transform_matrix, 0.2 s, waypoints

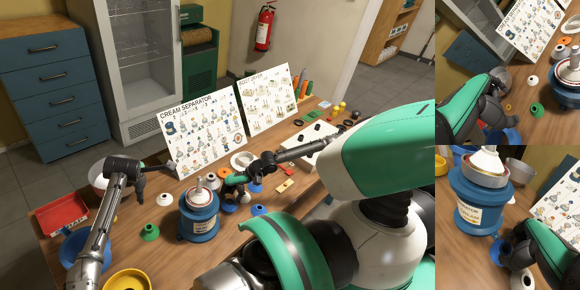R 484 81 779, -20 17 -96, 64 77 1, 15, tips 15 25 124, 16 66 125, 7 44 66, -10 42 59, -22 41 54. L 460 393 980, 0 0 -100, -99 14 0, 36, tips 15 -11 125, 15 -82 125, 6 -43 74, -10 -40 66, -22 -39 60. Camera -80 401 1586, 70 -31 -64, -36 -93 6
right matrix: -0.739 0.643 -0.200 0.484 0.619 0.766 0.175 0.081 0.265 0.005 -0.964 0.779; gripper: 0.015; thumb: 0.015 0.025 0.124; index: 0.016 0.066 0.125; middle: 0.007 0.044 0.066; ring: -0.010 0.042 0.059; little: -0.022 0.041 0.054
left matrix: -0.141 -0.990 0.002 0.460 -0.990 0.141 -0.003 0.393 0.002 -0.002 -1.000 0.980; gripper: 0.036; thumb: 0.015 -0.011 0.125; index: 0.015 -0.082 0.125; middle: 0.006 -0.043 0.074; ring: -0.010 -0.040 0.066; little: -0.022 -0.039 0.060

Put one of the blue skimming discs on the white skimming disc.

right matrix: -0.739 0.644 -0.197 0.483 0.620 0.765 0.172 0.089 0.262 0.004 -0.965 0.860; gripper: 0.000; thumb: 0.015 0.030 0.123; index: 0.016 0.061 0.124; middle: 0.007 0.044 0.067; little: -0.021 0.041 0.055
left matrix: -0.147 -0.989 0.004 0.459 -0.989 0.147 -0.006 0.393 0.005 -0.005 -1.000 0.980; gripper: 0.037; thumb: 0.014 -0.011 0.124; little: -0.021 -0.039 0.060
